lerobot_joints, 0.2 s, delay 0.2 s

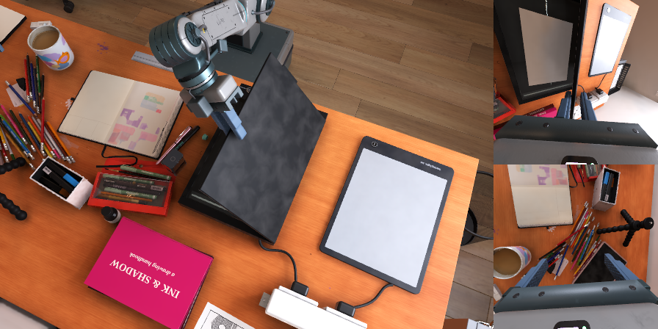R joints 41 7 78 21 -108 88, 720 -247 948, 19 25 -95, 97 9 22, 110. L joints 33 3 90 -32 -106 -19, 667 378 963, 20 56 -80, 0 82 57, 17. Torso joints 783. Camera 969 563 1622, -34 -19 -92, -40 92 -4
{"right_j1.pos": 41.2, "right_j2.pos": 6.6, "right_j3.pos": 78.2, "right_j4.pos": 20.9, "right_j5.pos": -107.8, "right_j6.pos": 87.8, "right_grip.pos": 100, "left_j1.pos": 33.0, "left_j2.pos": 3.0, "left_j3.pos": 90.5, "left_j4.pos": -32.5, "left_j5.pos": -105.9, "left_j6.pos": -18.8, "left_grip.pos": 15, "t1.pos": 782.8}

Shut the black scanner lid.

{"right_j1.pos": 41.2, "right_j2.pos": 6.6, "right_j3.pos": 78.2, "right_j4.pos": 20.9, "right_j5.pos": -107.8, "right_j6.pos": 87.8, "right_grip.pos": 100, "left_j1.pos": 30.4, "left_j2.pos": -8.3, "left_j3.pos": 75.8, "left_j4.pos": -52.7, "left_j5.pos": -97.7, "left_j6.pos": -10.1, "left_grip.pos": 19, "t1.pos": 782.8}
